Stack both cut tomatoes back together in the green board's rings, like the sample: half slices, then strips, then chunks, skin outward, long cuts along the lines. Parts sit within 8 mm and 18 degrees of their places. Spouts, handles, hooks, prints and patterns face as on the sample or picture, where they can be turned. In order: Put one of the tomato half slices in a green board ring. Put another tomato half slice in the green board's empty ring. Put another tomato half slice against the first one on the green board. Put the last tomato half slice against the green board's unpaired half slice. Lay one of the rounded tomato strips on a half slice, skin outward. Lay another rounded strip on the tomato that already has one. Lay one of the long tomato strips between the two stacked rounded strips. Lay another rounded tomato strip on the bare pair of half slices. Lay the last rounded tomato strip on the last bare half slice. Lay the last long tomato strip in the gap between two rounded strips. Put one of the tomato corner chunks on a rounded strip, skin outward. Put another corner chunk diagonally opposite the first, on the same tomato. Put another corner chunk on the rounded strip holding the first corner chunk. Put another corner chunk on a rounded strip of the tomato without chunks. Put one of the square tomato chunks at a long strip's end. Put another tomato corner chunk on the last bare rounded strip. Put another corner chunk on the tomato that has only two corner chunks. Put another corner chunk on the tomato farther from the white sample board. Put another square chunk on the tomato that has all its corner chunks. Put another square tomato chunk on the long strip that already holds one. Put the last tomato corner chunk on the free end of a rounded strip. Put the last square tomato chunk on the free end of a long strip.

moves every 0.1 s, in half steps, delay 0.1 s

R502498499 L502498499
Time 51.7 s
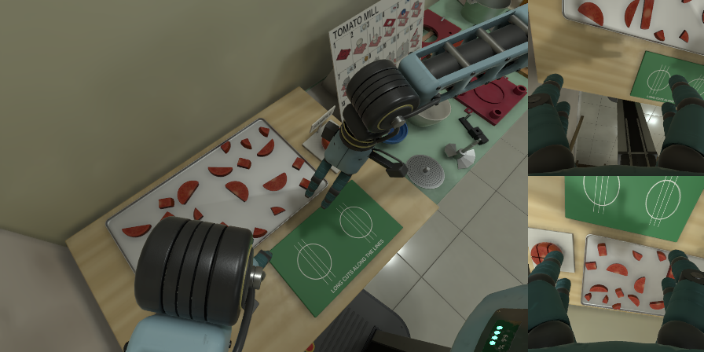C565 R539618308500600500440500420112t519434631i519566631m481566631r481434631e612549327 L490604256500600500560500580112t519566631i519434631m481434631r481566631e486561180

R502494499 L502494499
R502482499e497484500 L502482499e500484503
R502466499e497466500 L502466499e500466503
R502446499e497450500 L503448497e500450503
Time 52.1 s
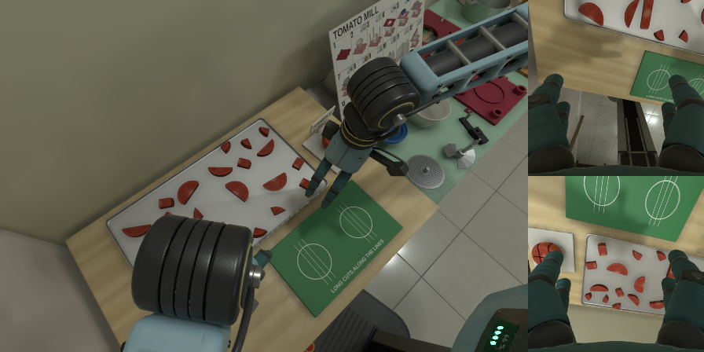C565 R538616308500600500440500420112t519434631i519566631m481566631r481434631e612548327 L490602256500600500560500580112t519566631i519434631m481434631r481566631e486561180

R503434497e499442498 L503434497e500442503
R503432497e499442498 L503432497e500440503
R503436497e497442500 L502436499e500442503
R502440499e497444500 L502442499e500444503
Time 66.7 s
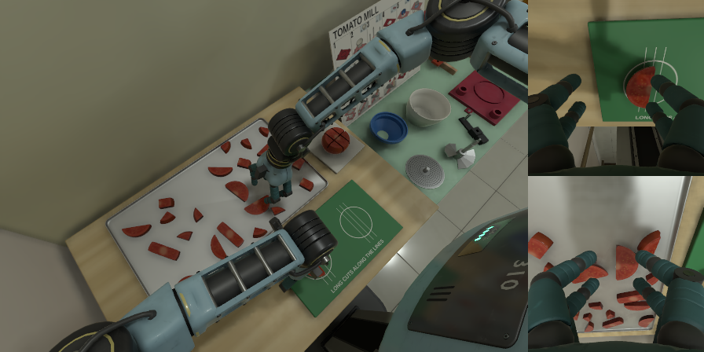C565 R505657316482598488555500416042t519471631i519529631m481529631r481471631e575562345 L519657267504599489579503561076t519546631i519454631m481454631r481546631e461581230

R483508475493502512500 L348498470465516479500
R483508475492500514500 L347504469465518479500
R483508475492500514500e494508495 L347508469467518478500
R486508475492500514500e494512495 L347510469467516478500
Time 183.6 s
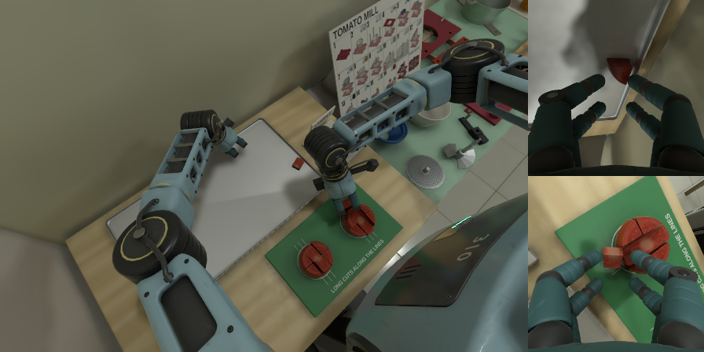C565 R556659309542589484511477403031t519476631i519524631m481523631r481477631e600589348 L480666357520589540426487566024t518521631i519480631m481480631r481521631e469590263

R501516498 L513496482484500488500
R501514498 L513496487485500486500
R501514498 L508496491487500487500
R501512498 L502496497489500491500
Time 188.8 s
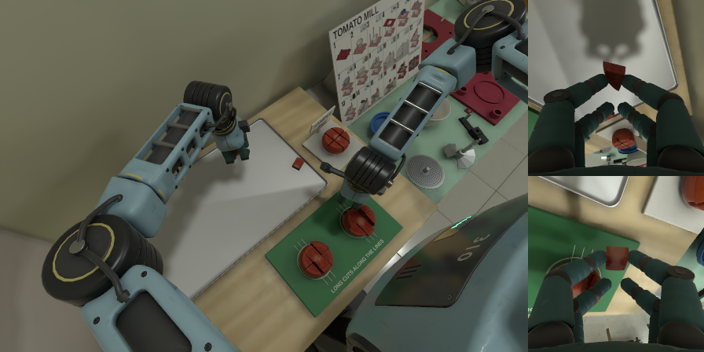C565 R562657315521595523535471589021t519483631i519520631m481513630r481487630e599574353 L487646339517598514488488599013t518513631i519484632m481490630r481510630e459578258

R511502504497390477500 L513502475498532511500
R510502503498390476500 L513502475498532511500
R510502503500392472500 L514504473498532511500
R510502503502392469500 L514504473498532511500
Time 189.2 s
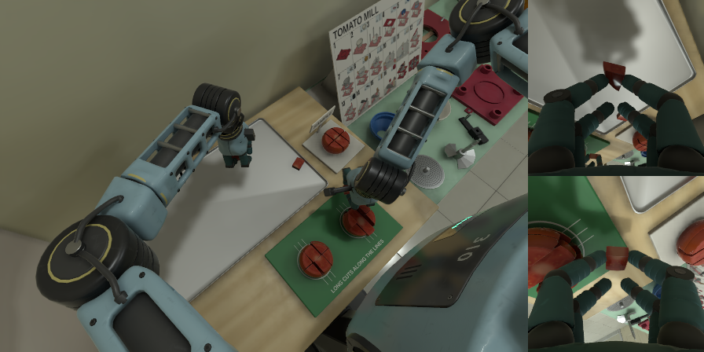C565 R563657317515593533473472592021t519483631i519520631m481513630r481487630e594569353 L489647335513599510507489599013t518513631i519484632m481490630r481510630e458577258

R511502504504392465500 L514504473498532511500
R511502504505394464500 L513504475497532510500
R511502504506398462500 L513504475497532510500
R510502503508406460500 L513504475497532510500
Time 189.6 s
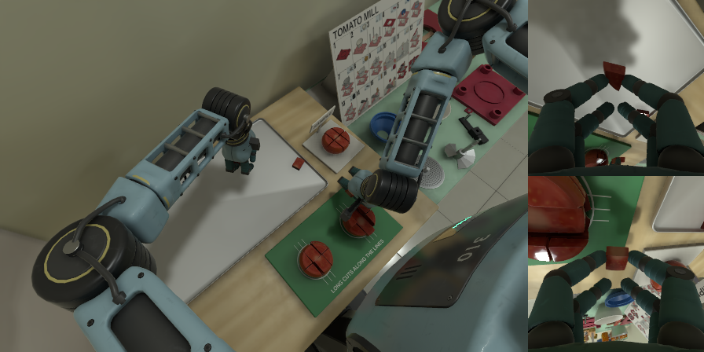C565 R565658318509590542420481557021t519483631i519520631m481513630r481487630e586564351 L491648331509599507526491596013t518513631i519484632m481490630r481510630e458576257

R508502502507420465500 L513504475498534508500
R505502503508438472500 L513504475496534507500
R504514500505462484500 L514504473496532507500
R503528499502482492500 L514502473495532509500
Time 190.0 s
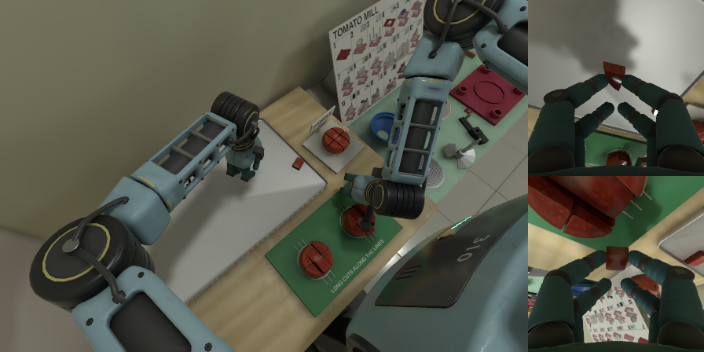C565 R566658319506587549402495520021t519483631i519520631m481513630r481487630e577560348 L493649327506600504542493591013t518513631i519484632m481490630r481510630e458576257

R503536499 L514500476495532509500
R503534499 L513500478496530507500
R501524498 L511500481497526505500
R501516498 L508500484497520505500
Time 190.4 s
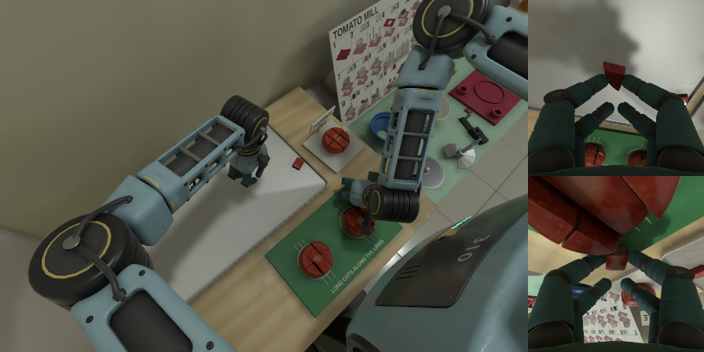C565 R566663319505587550401499512021t519483631i519520631m481513630r481487630e574564346 L495649323502600501559498581013t518513631i519484632m481490630r481510630e458575258

hold
hold
hold
hold
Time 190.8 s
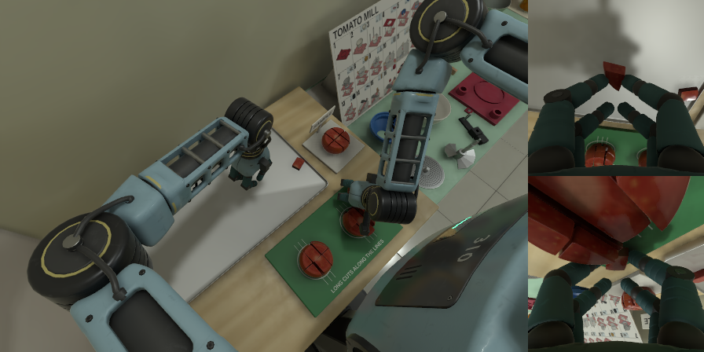C565 R566665319505587550401498512021t519483631i519520631m481513630r481487630e574565346 L495649321500600500565500576013t518513631i519484632m481490630r481510630e458574258

hold
hold
L503500499
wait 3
R501500498500498500500t500503499i500497499
Rt500501500i500499500
Rt500499500i500501500m500501500r500499500
Rt500496500i500503500m500504500r500496500
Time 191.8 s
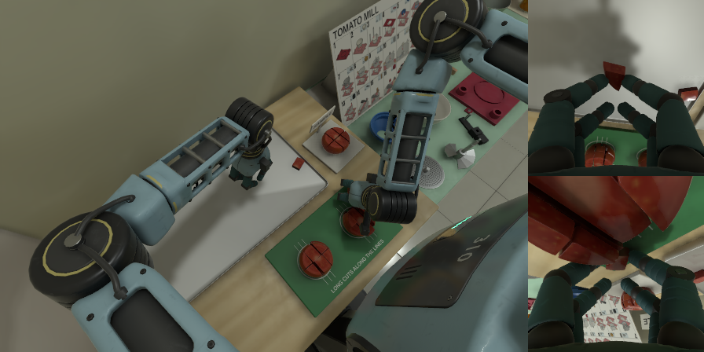C565 R566665319504587550401498511021t519483631i519520631m481513630r481487630e574565346 L495649322500600500564500576013t518513631i519484632m481490630r481510630e458574258

Rt500494500i500505500m500506500r500494500
Rt500494500i500506500m500508501r500492501
R502498504495502501500i500502500m500507501r500493501
R505498510487504502500i500499500
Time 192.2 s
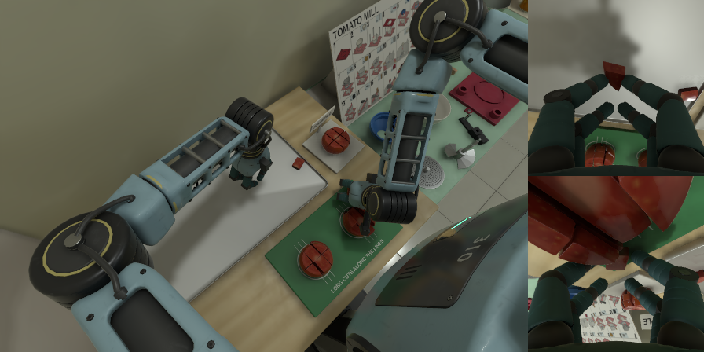C565 R566665319504587550401498511033t519477631i519525631m481519630r481481630e574565346 L495649322500600500564500576013t518513631i519484632m481490630r481510630e458574258

R508498519477506503500m500503500r500497500e566474535
R509500524470508503500m500502500r500498500e591472543
R509502528466508503500e604472541
R507504527467508504500e601476535
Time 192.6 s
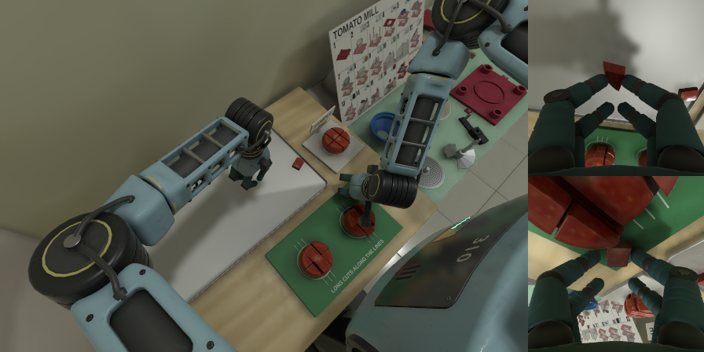C565 R567665322505592538401499515032t519476631i519524631m481523631r481477631e582561350 L495649322500600500564500576013t518513631i519484632m481490630r481510630e458575258

R506504522472508504500e586486524
R502504515481506505500e566496514
R501500510489504503500e542498509
R501500503
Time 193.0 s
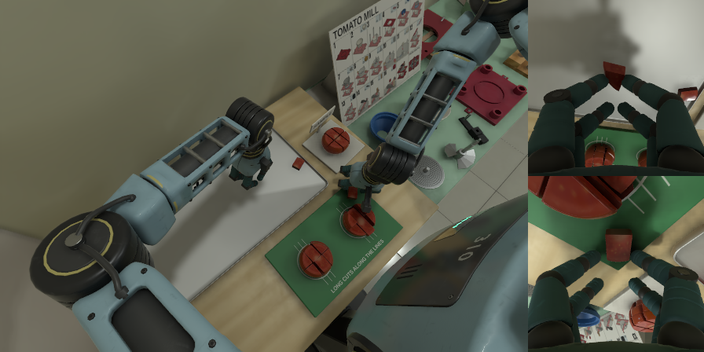C565 R568666325504597524402500519032t519476631i519524631m481523631r481477631e597559355 L496649322500600500564500576013t518513631i519484632m481490630r481510630e458575258

hold
hold
hold
Rt500505500i500495500m500490500r500510500e504504500
R499500497e511510502
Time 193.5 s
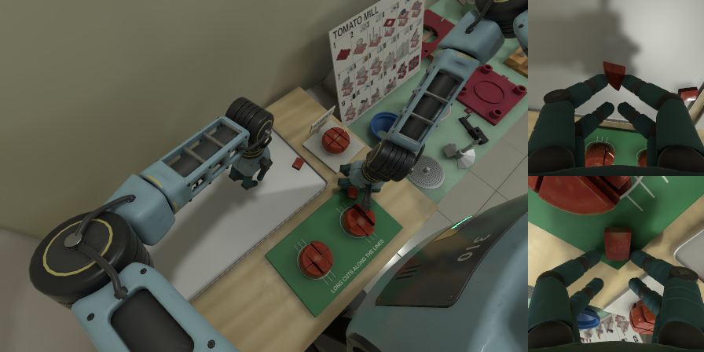C565 R567666325504597522402500520032t519476631i519524631m481523631r481477631e599559355 L495649322500600500564500576013t518513631i519484632m481490630r481510630e458575258

Rt500505500i500495500m500495500r500505500
Rt500505500i500495500m500496500r500504500
Rt500505500i500495500
Rt500502499i500497499m500498499r500502499
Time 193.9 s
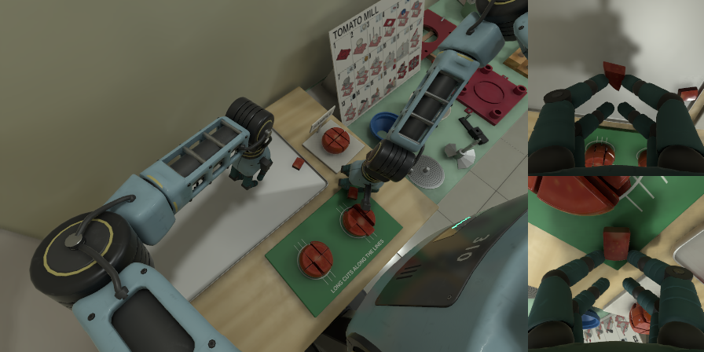C565 R567666325504597522402500520021t519482632i519519632m481515631r481485631e601560355 L496649322500600500564500576013t518513631i519484632m481490630r481510630e458575258

Rt500503498i500495498m500496498r500504498
Rm500497499r500503499
R501496498t500504499i500494498m500496499r500504499e504500500
R501492498e513504501
R501478498e531506502
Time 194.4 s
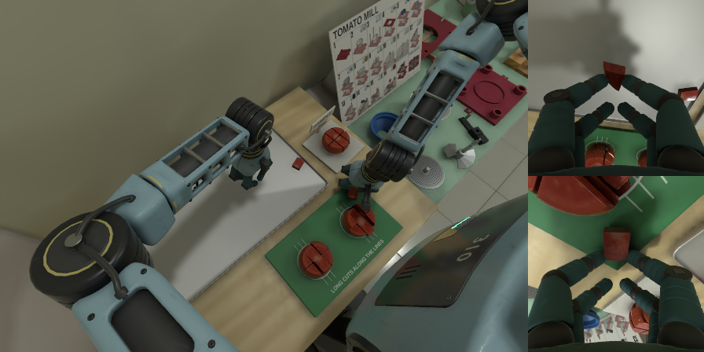C565 R567666325504597522402500520021t519482631i519518631m481512630r481488630e601560355 L495649322500600500564500576013t518513631i519484632m481490630r481510630e458575258

R501462498e545502503
R501446498e559500503
R499436497500498500500e564500501
R496442491498488499500e550506498
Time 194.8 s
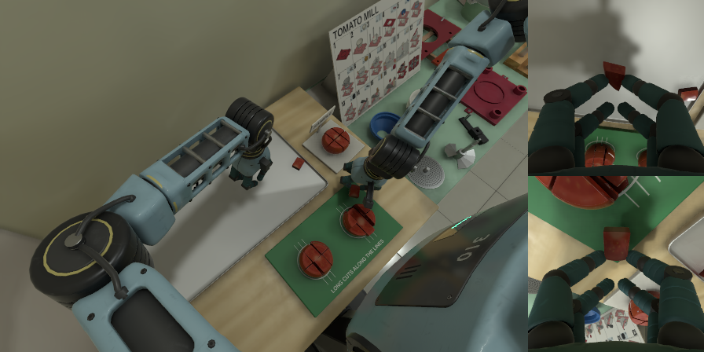C565 R567661325504597522402500520020t519482631i519518631m481510629r481490629e607560356 L496649322500600500564500576013t518513631i519484632m481490630r481510630e458575258

R491452480498474499500e536510498
R479468464498446499500e504514498
R468480448498420499500
R462496435500402500500
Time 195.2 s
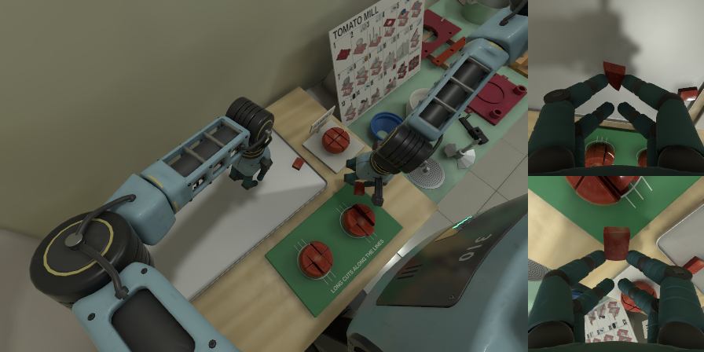C565 R566653324503598521401500511020t519482631i519518631m481510629r481490629e614562356 L496649322500600500564500576013t518513631i519484632m481490630r481510630e458574258

R458508433500396500500
R466510440502410501500
R474508454502430501500
R487504471502458501500
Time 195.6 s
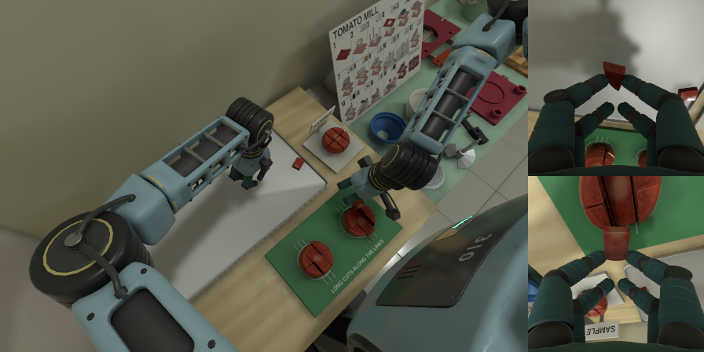C565 R560653314492598520409501459020t519482631i519518631m481510629r481490629e604562356 L495649322500600500564500576013t518513631i519484632m481490630r481510630e458574258

R495502485
hold
hold
hold
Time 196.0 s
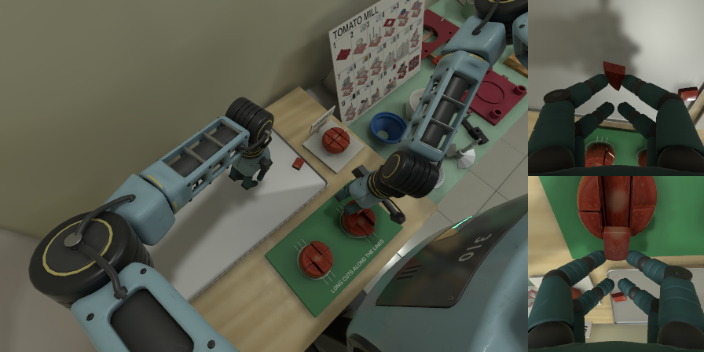C565 R557654310487597518422501438020t519482631i519518631m481510629r481490629e600561355 L496649322500600500564500576013t518513631i519484632m481490630r481510630e458574258

R499512497499498502500
R499522497
R499528497
R500526500
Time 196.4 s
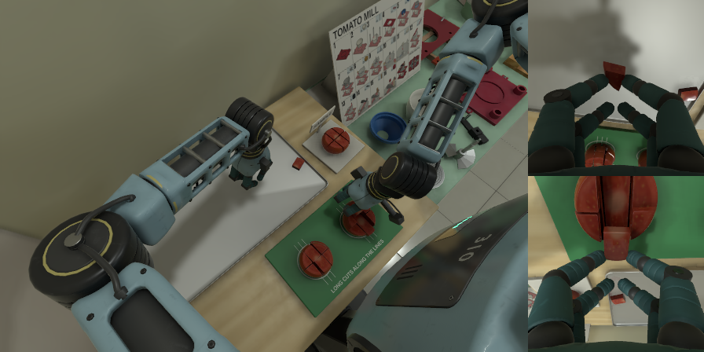C565 R557655309486597517422500437020t519482631i519518631m481510629r481490629e600562355 L495649322500600500564500576013t518513631i519484632m481490630r481510630e458574258

R501520498
R501514498
hold
hold
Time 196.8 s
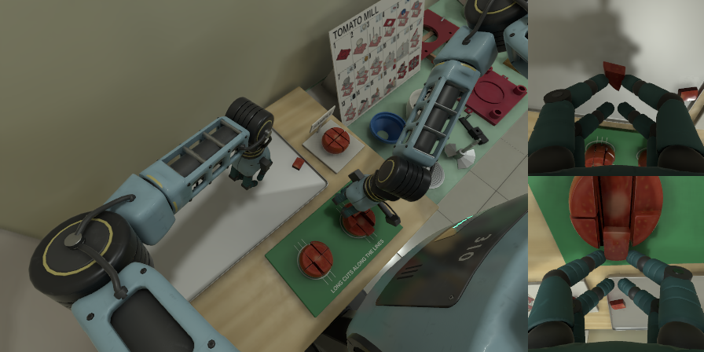C565 R557659310486597517422500437020t519482631i519518631m481510629r481490629e599565355 L495649322500600500564500576013t518513631i519484632m481490630r481510630e458574258

hold
hold
R501500498t500502499i500497499 L504500486498500499500
Rt500499500i500501500 L509500470
Rt500498500i500502500m500502500r500498500 L515500444496500495500
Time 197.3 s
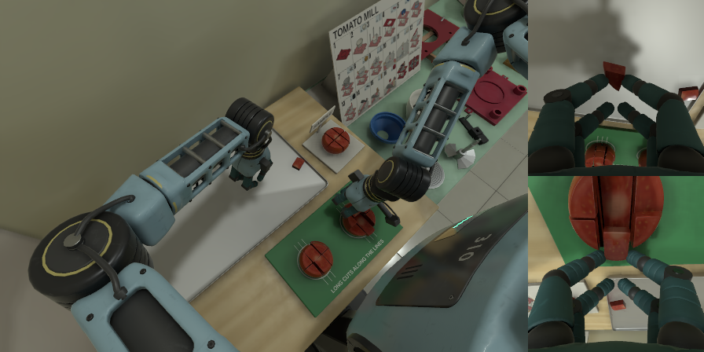C565 R557660310486597517422500437021t519482631i519519631m481510629r481490629e599565355 L496649321500600499564501576013t518513631i519484632m481490630r481510630e458574258

R498498499t500496500i500504500m500505500r500495500 L522498425494500494500
R492498505t500496500i500504500 L530498411492500493500
R490498513t500498500i500502500m500508501r500492501 L535498407491500492500
R491500523m500508501r500492501 L539500407491500492500
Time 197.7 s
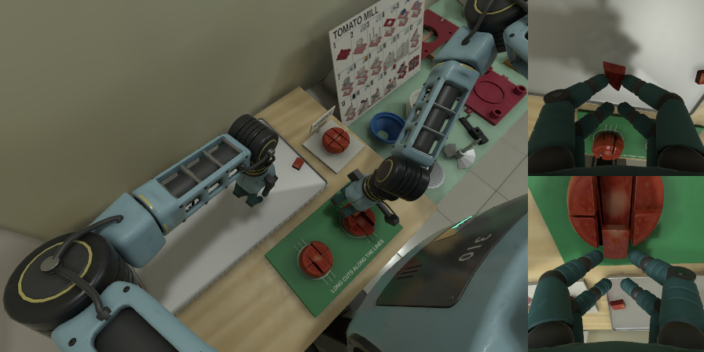C565 R556659310486597517422500437028t519478631i519522631m481514629r481486629e599565355 L499649309503600497565501576013t518513631i519484632m481490630r481510630e454575252

R496500530 L542500414489500491500
R508500533m500505501r500495501 L547500421489500491500e491502480
R521498527 L550500428488500493500
R527498514 L553498434490500494500
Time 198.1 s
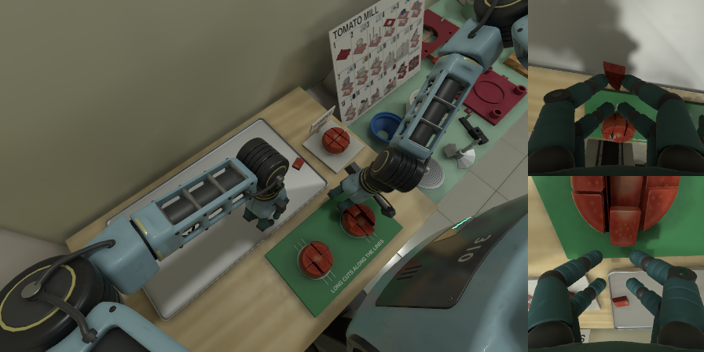C565 R556660315486597517422500437029t519478631i519523631m481521630r481479630e601563355 L506650295508599492564502576013t518513631i519484632m481490630r481510630e452575247

R524498498 L557498441491500492500
R519500488 L559500449491500492500
R515500483501500498500 L562502455489500491500
R510500487 L565502462489500491500
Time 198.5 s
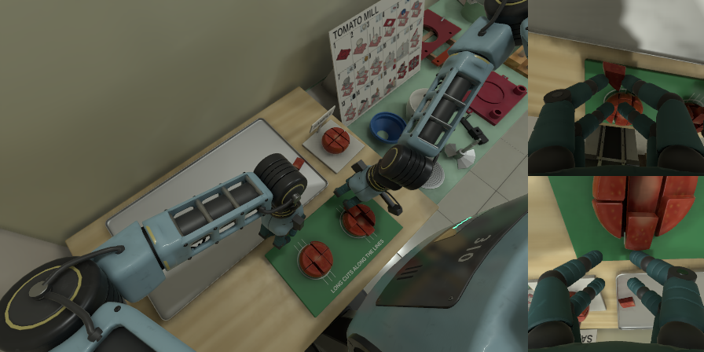C565 R560659315486597517422500437029t519478631i519523631m481522631r481478631e605562356 L516649286511598486565503576013t518513631i519484632m481490630r481510630e452577246

R507496492 L570504469491500492500
R499482502 L572504478491500492500
R493466512500502500500 L575506484491500492500
R494450526497512501500 L578506491491500492500
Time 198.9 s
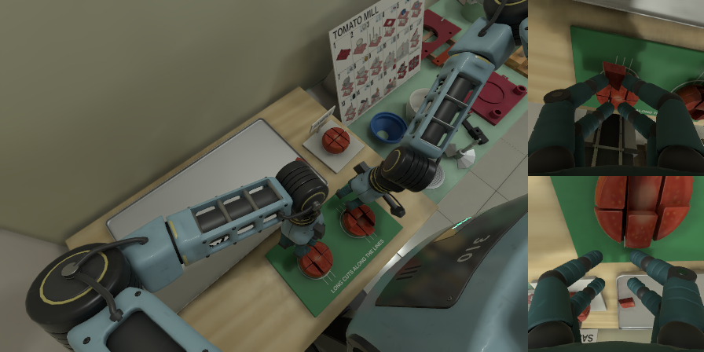C565 R560659314486598518422500437029t519478631i519523631m481522631r481478631e605562356 L525650281515597481565505576013t518513631i519484632m481490630r481510630e455580250

R497442540492528502500 L581506497492500490500
R498446562485554502500 L586506505492500490500
R493456582480580502500 L589506511492500490500
R479474593477600500500 L591506519492500493500
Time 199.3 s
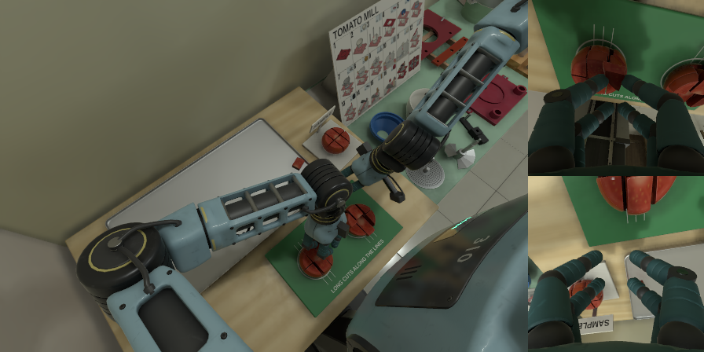C565 R559649322489598515412497453029t519478631i519523631m481522631r481478631e613555356 L540651281520595476565506576013t518513631i519484632m481490630r481510630e462585258

R461490593475610499500 L592506525492500493500
R440504581478612498500 L594504530492500493500
R423512566480606495500 L590502533493500491500
R422510544484590495500 L578500530495500492500
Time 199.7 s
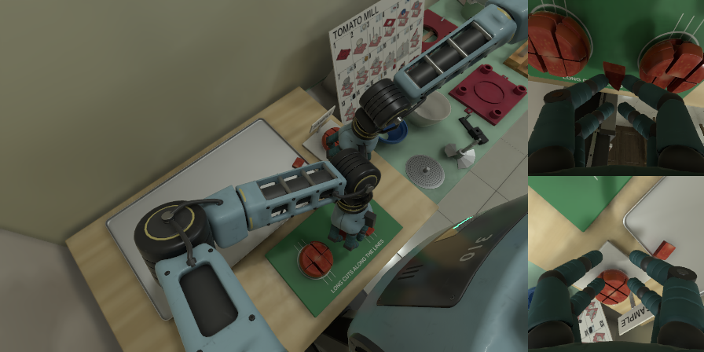C565 R553648337496600506401496513029t519478631i519523631m481522631r481478631e618554355 L556652285523593470566507575013t518513631i519484632m481490630r481510630e473590267

R432506527489570496500 L562500525497500493500
R455502513495544497500 L537500515
R477500503498522499500 L519498507
R491500499
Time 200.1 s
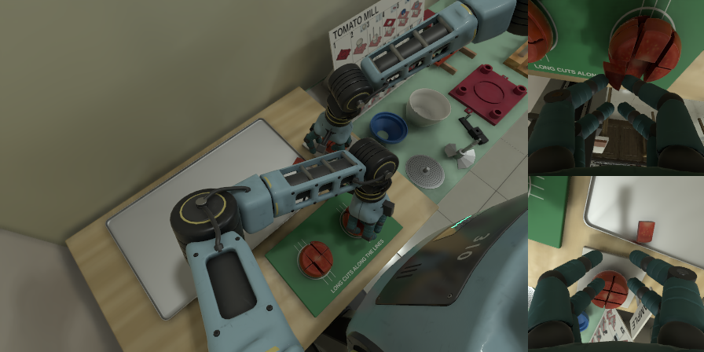C565 R543650342501600500413501549029t519478631i519523631m481522631r481478631e609557356 L565653290526591468566507575013t518513631i519484632m481490630r481510630e483592272

hold
hold
L499500497
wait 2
L498500496
hold
L498500496
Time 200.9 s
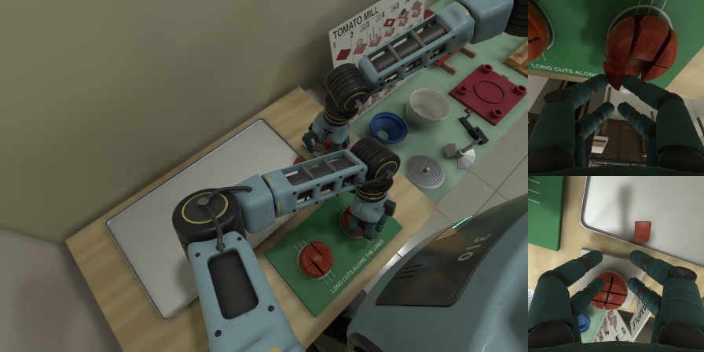C565 R542650342500600500414500551029t519478631i519523631m481522631r481478631e608558356 L566652290526591468566507575013t518513631i519484632m481490630r481510630e484592272

hold
hold
R494498499505500496500t500498500i500501500m500502500r500498500 L499500497500498500500
R487498502511500493500 L499502497
R475500506524500487500
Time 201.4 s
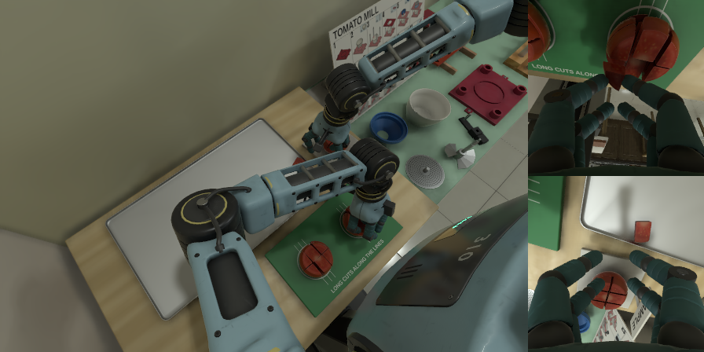C565 R542650342500600500414500551029t519478631i519523631m481522631r481478631e607558356 L566653290527591469566507575013t518513631i519484632m481490630r481510630e484592272

R465508512535500481500i500501500 L500502496500498500500
R459534515542500476500m500501500r500499500 L500502496
R456558515543498475500 L500502496500498500500
R462560512538498479500
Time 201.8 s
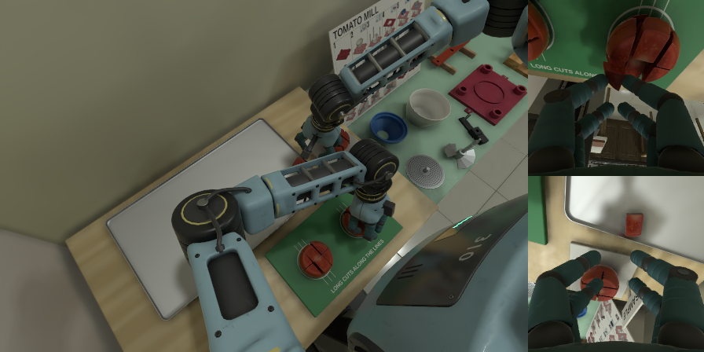C565 R538651345510598516414501551032t519476631i519524631m481524631r481476631e595558354 L566653290527591469565507576013t518513631i519484632m481490630r481510630e484593272

R470546508530498485500 L501502498500498500500
R485538502520500491500 L502504497
R493536500 L504504498500498500500
R498534499
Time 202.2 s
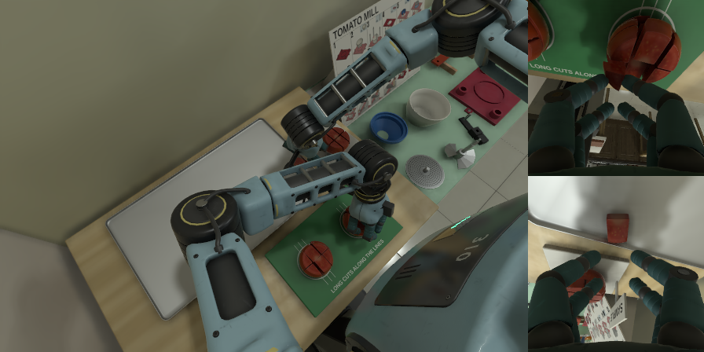C565 R533660347520592533414501550032t519476631i519524631m481524631r481476631e580564349 L566654289527591469564507576013t518513631i519484632m481490630r481510630e484593272

R498528499 L501502498500498500500
R487516506 L501502498
R477508512 L500502496500498500500
R470502515 L502502497
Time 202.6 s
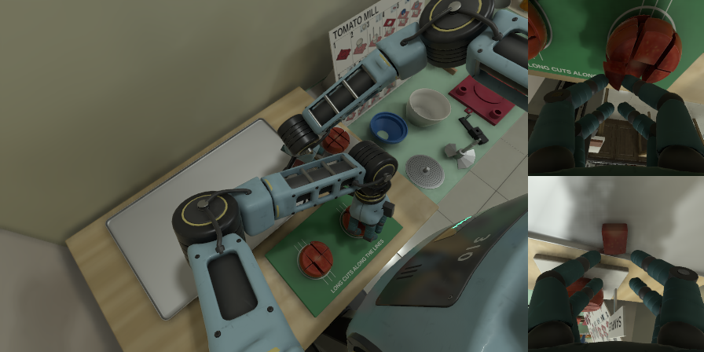C565 R532665348521591535414501551032t519476631i519524631m481524631r481476631e577567347 L566654289528591469563507577013t518513631i519484632m481490630r481510630e484593272

R475500511 L502502497500498500500
R488500504 L501502498
R502502497 L501504498500498500500
R508506495 L501512498
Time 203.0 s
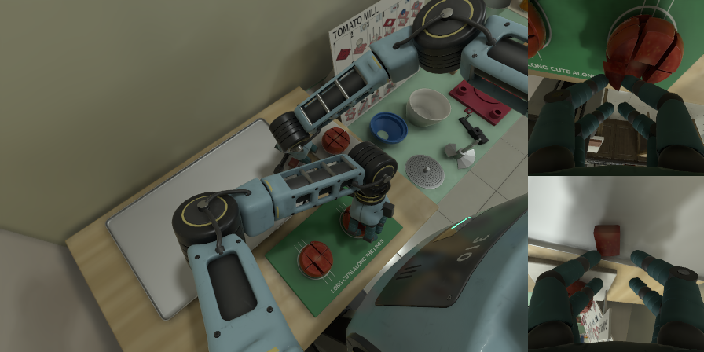C565 R528665350521591535414501551032t519476631i519524631m481524631r481476631e575569346 L566654289528591469563507577013t518513631i519484632m481490630r481510630e484593272

R508508495 L501520498
R505508496 L501522498
R502506497 L501516498
R501504498
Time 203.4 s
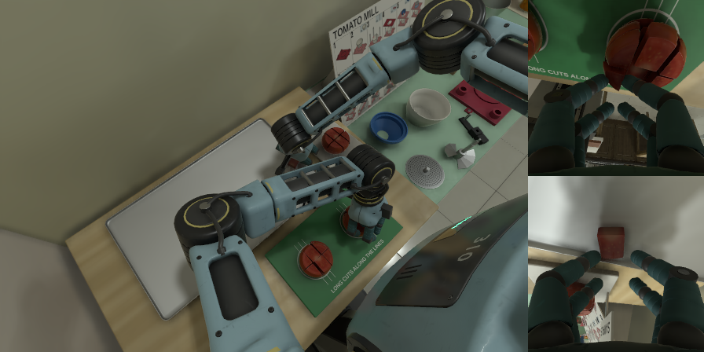C565 R529667349521591535414500551032t519476631i519524631m481524631r481476631e575569346 L566657289528591469562507578013t518513631i519484632m481490630r481510630e484594271

hold
hold
L499500497
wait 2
R499498497500498500500t500510500i500495500m500490500r500510500 Lt500499500i500504499
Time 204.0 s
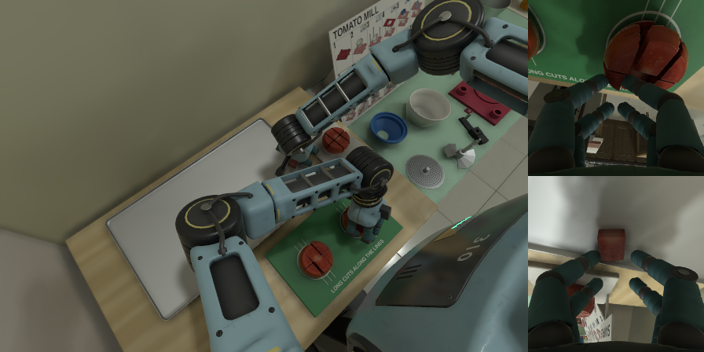C565 R529667350521591535414500551032t519476631i519524631m481524631r481476631e575570346 L566658289528591469562507578013t518513631i519484632m481490630r481510630e484595271

Lt500499500i500499500
Rt500505500i500495500m500495500r500505500 L501500498500498500500t500502500i500498500m500498500r500502500
R501500498t500501500m500495500r500505500 Lt500504500i500495500m500495500r500505500
Rt500503499i500494498m500497499r500503499 L501498498t500509499i500492499m500489500r500510500
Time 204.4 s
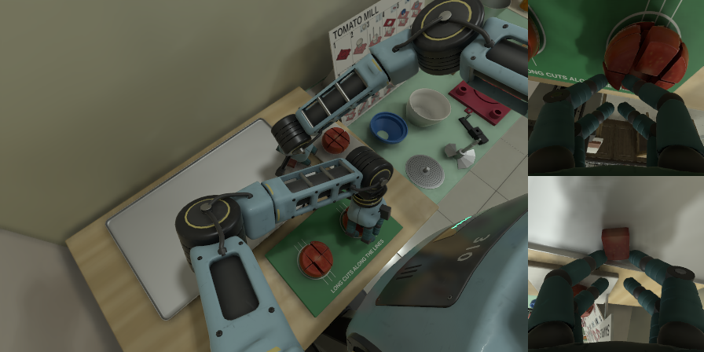C565 R529667349521591535413501550022t519483631i519521632m481516631r481484631e575569346 L566658289528591469562507578015t518514632i519483632m481490630r481510630e484595271

L501492498m500490501r500510501
R501496498t500505499m500497499r500503499 L499476497i500497500m500492501r500508501
R501490498i500495499 L498460496502500501500t500502500m500495501r500505501
R501476498 L486450489503500502500i500501500
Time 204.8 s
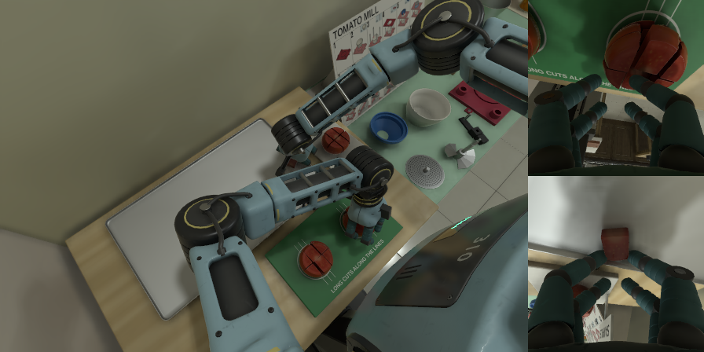C565 R529667349521591535413501550021t519483631i519520631m481514630r481486630e575569346 L566657289528591469562507578030t518522631i519476631m481480630r481519631e484594271

R503462495499502502500i500494499 L467450480505500503500
R517442487500512504500 L437456469508500507500
R537426473497528510500e538446525 L411466461510500511500
R568426450493556515500 L393478461513500513500
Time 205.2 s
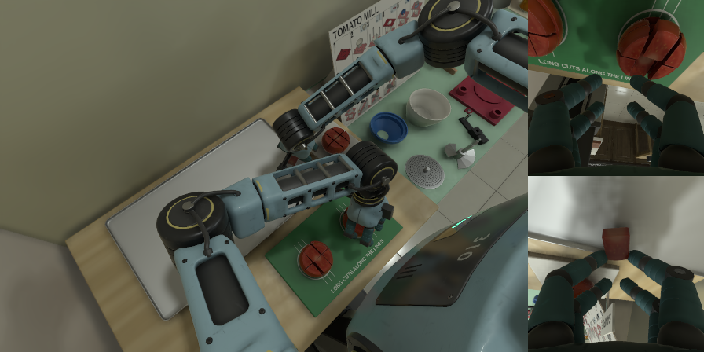C565 R529663349520592535414500550020t519484631i519521631m481512630r481488630e577566347 L563650288527592471561506579030t518523631i519477631m481478631r481522631e478590270

R595436427489580519500 L384488468514502515500
R615454406487602518500 L383494481516502516500
R621470391486614515500 L385500497516502516500
R617486379487620511500 L390504513516500516500e445458444
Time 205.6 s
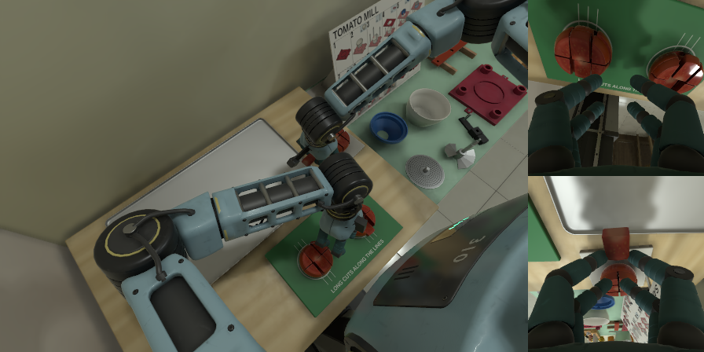C565 R542652339522595522440495580020t519484631i519520632m481512630r481488630e590558353 L543646282520596480561504579030t518523631i519477631m481478631r481522631e464585261

R610498370486622503500 L392508529516500516500
R601508362487622495500 L398510546516500516500
R592514357487622487500 L400512561516500516500
R581514353487618483500 L408512576516500516500
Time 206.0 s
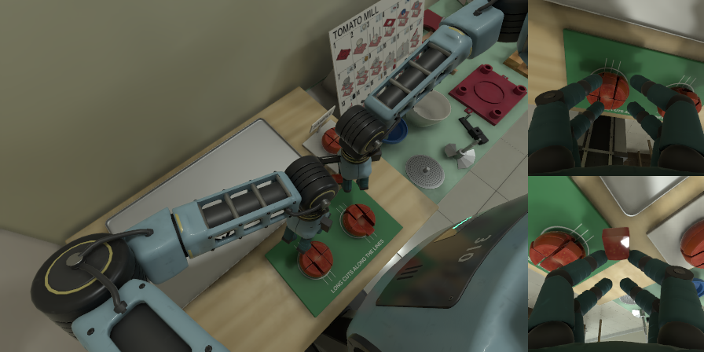C565 R561650318524597499502500600020t519484631i519520632m481512630r481488630e603561356 L525648286512599489561501579030t518523631i519477631m481478631r481522631e456579252

R570512356487612478500 L417508583516500516500
R554508374490594478500 L434506579514500515500
R540504398492574479500 L451502566512502512500
R523502434495548485500 L470500543
